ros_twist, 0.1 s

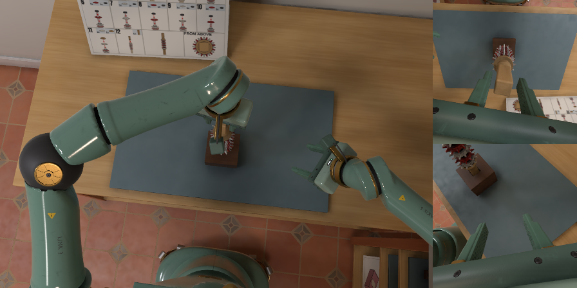R 473 -196 169, 27 51 -82, 89 -45 2, 59. L 499 14 322, -1 1 -100, 18 98 0, 42. Base. Camera 274 -21 1125, 21 5 -98, 13 -99 -2

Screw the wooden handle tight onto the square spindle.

right_twist: {linear: {x: 0.000, y: 0.000, z: 0.000}, angular: {x: 0.00, y: 0.00, z: 0.00}}
right_gripper: {position: 0.059}
left_twist: {linear: {x: 0.004, y: -0.001, z: 0.002}, angular: {x: 0.00, y: 0.00, z: 0.44}}
left_gripper: {position: 0.042}
cmd_vel: {linear: {x: 0.000, y: 0.000}, angular: {z: 0.00}}
